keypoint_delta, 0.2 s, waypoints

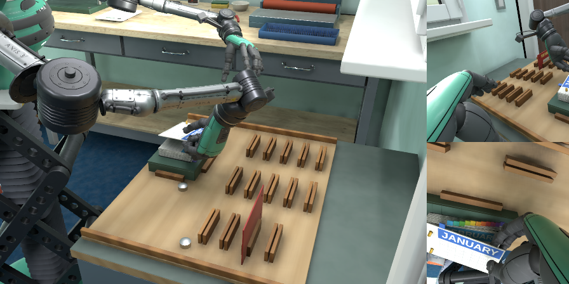R -59 480 820, -75 28 60, 8 94 -34, 14, tips 15 32 124, 24 61 125, 6 61 125, -10 39 64, -22 40 58. L 64 443 1108, -11 78 -62, -59 45 67, 96, tips 15 12 123, 21 -106 124, 4 -106 125, -13 -107 122, -28 -104 102. Base. Camera 580, 0 52 86, 100 0 0

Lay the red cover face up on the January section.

R491494490503513499504504501t500500500i500500500m500500500r500501501l501500501 L500500500
